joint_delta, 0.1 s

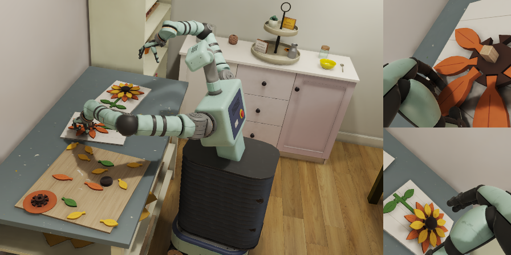R joints 146 68 -82 107 -118 108 -144, 516 -111 299, 0 0 -100, 100 0 0, 81, tips 13 -10 103, 18 89 104, 3 90 105. L joints 109 72 -97 88 -115 51 -150, 691 272 14, -1 0 -100, -99 11 1, 17, tips 14 -18 91, 14 -58 91, 5 -37 57. Torso joints 102. Base. Camera -250 1630 1173, 23 -80 -56, -94 -34 10

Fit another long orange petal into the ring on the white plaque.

Rt500500500 L501492498487518512479497t500499499i501503499m500500500 B500500500
